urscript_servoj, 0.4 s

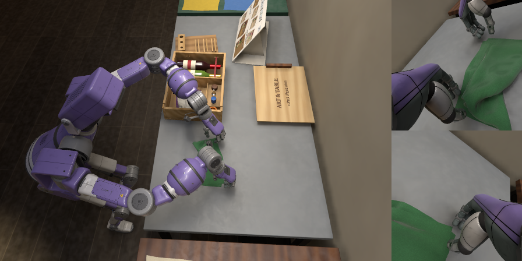R joints 119 20 -73 64 64 -85 43, 666 -85 42, -28 1 -96, 96 -1 -28, 30, tips 15 24 124, 21 69 126, 4 69 126, -12 70 122. L joints 138 41 -106 92 86 -53 27, 615 124 43, -9 5 -99, -88 46 10, 29, tips 15 -25 125, 21 -69 125, 4 -69 126, -13 -70 122. Torso joints 290. Base. Camera 656 -617 1202, -9 56 -83, 99 9 -4
servoj([2.0709, 0.3452, -1.2792, 1.1243, 1.1181, -1.4817, 0.7461]) # right
rq_move(175) # right
set_thumb([0.015, 0.024, 0.124]) # right
set_index([0.021, 0.069, 0.126]) # right
set_middle([0.004, 0.069, 0.126]) # right
set_ring([-0.012, 0.070, 0.122]) # right
servoj([2.3999, 0.7089, -1.8551, 1.6055, 1.4932, -0.9314, 0.4745]) # left
rq_move(177) # left
set_thumb([0.015, -0.025, 0.125]) # left
set_index([0.021, -0.069, 0.125]) # left
set_middle([0.004, -0.069, 0.126]) # left
set_ring([-0.013, -0.070, 0.122]) # left
set_torso([0.290])
set_base([0.000, 0.000, 0.0000])

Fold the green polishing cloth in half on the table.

servoj([2.1360, 0.3333, -1.2565, 1.1022, 1.1487, -1.5426, 0.7268]) # right
set_thumb([0.015, 0.025, 0.125]) # right
set_middle([0.004, 0.069, 0.125]) # right
servoj([2.4502, 0.7085, -1.8071, 1.5909, 1.5517, -1.0116, 0.4411]) # left
rq_move(178) # left
set_middle([0.004, -0.069, 0.125]) # left
